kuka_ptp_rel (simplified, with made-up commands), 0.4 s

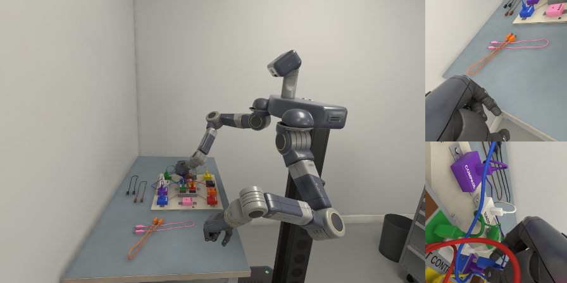R joints 38 79 -126 91 28 -84 70, 497 -317 891, -11 -68 -72, 99 -10 -6, 1, tips 15 35 124, 16 57 125, 7 46 62, -10 43 56, -22 42 51. L joints 100 43 -71 101 77 -91 -43, 362 368 965, -8 -11 -99, -82 58 0, 11, tips 15 -29 124, 15 -66 126, 6 -44 74, -10 -40 66, -22 -39 60. Torso joints 650. Base. Camera 472 999 1485, -11 -96 -27, -99 10 5

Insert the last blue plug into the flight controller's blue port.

R: PTP_REL {A1 -1.73, A2 -3.47, A3 -2.50, A4 -2.16, A5 -4.62, A6 -1.27, A7 3.48}
R: GRIP(0.5)
L: GRIP(10.6)
